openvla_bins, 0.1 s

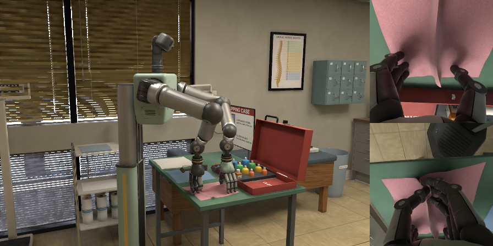R 66 359 1652, 0 99 15, -39 -14 91, 0, tips 0 -12 146, 23 -3 145, 0 6 148, -23 -3 145. L 229 353 1706, 1 99 16, -37 -15 92, 88, tips 0 50 145, 23 -62 146, 0 -55 147, -23 -57 147. Base. Camera 631, 0 -99 -15

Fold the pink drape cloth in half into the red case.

128 128 128 128 128 128 0 128 128 128 128 128 128 128 128 128 128 128 128 128 128 128 128 128 128 153 128 127 128 128 128 128 128 128 128 128 129 128 128 128 128
